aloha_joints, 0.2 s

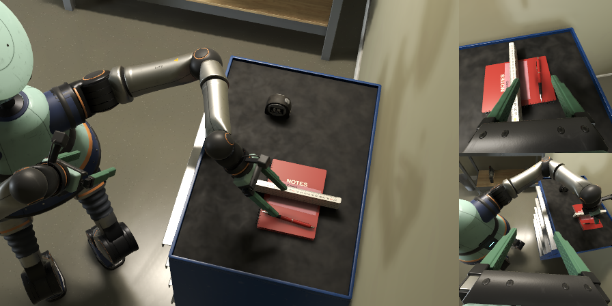R joints 115 -5 -45 43 -59 109 -43, 362 95 306, -37 62 -69, 86 52 0, 80. L joints 127 64 -114 94 -114 81 68, 551 472 85, 53 43 -73, 64 -77 1, 68. Torso joints 259. Camera 1120 -55 1490, -45 30 -84, 52 85 2
[2.209, 1.113, -1.994, 1.640, -1.986, 1.409, 1.193, 0.85, 2.004, -0.088, -0.788, 0.750, -1.025, 1.899, -0.750, 1.00, 0.259]

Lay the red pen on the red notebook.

[2.299, 1.188, -1.951, 1.757, -1.962, 1.538, 1.174, 1.00, 2.004, -0.088, -0.788, 0.749, -1.025, 1.899, -0.750, 1.00, 0.259]
